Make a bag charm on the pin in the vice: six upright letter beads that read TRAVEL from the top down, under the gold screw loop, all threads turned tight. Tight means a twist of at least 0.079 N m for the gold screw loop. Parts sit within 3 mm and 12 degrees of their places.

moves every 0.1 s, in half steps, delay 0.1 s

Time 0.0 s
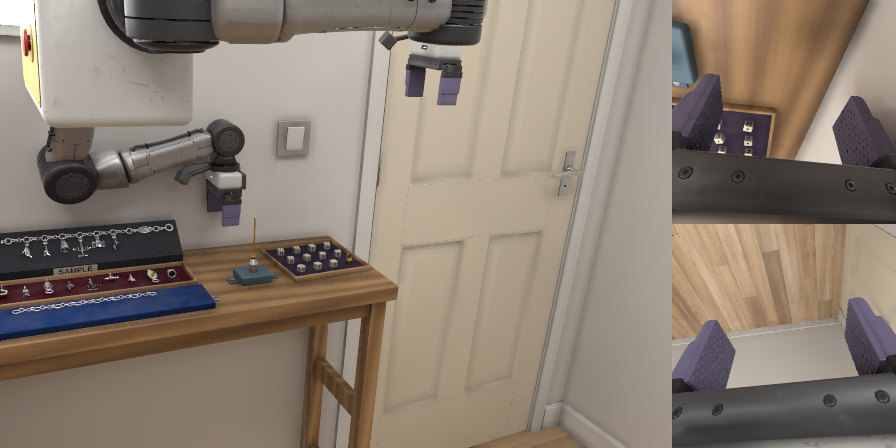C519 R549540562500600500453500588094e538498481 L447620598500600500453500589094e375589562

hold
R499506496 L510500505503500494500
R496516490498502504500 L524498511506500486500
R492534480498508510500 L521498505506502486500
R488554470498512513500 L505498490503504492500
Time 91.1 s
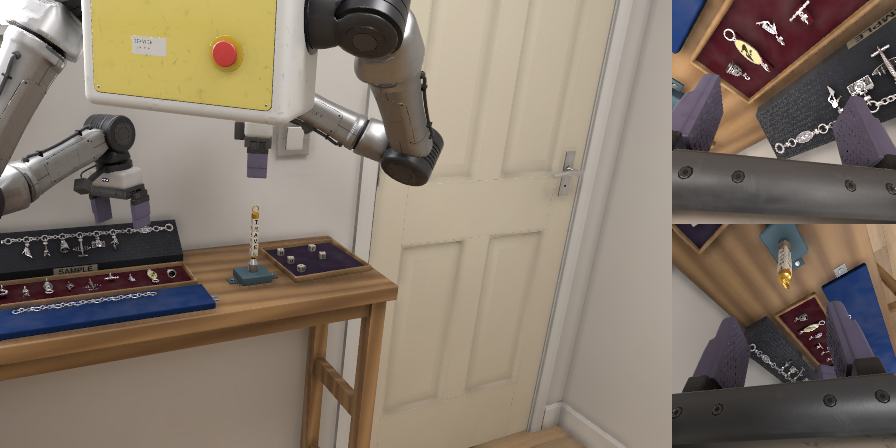C519 R468584571500600500507500400065e544565558 L402614561512599500413510547094e362583488

hold
hold
hold
hold
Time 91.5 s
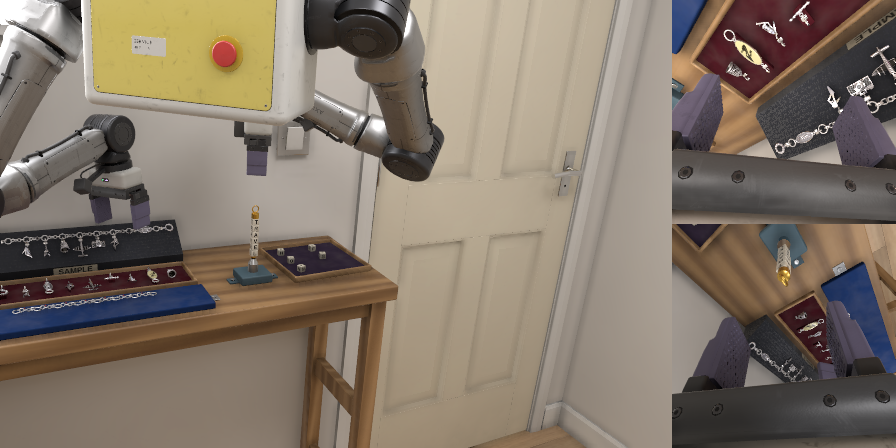C519 R468583571500600500508500400065e544564559 L402614560512599500413510547094e362583488

hold
hold
hold
hold
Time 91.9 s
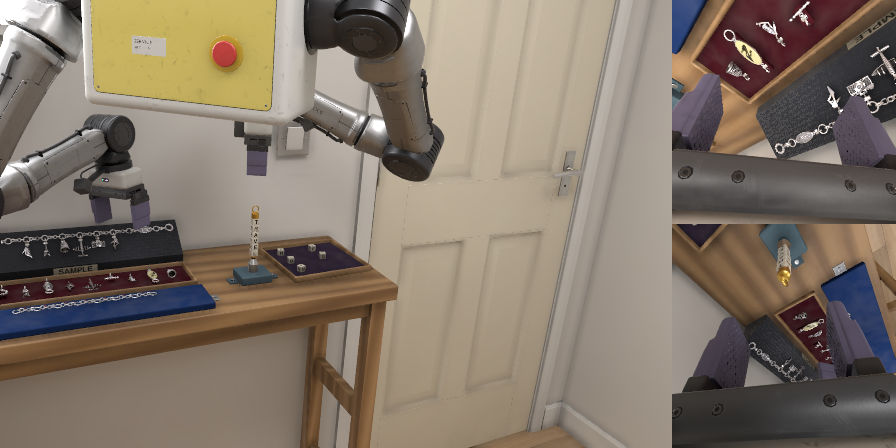C519 R468583571500600500507500400065e544564559 L402614560512599500413510547094e362583488

done
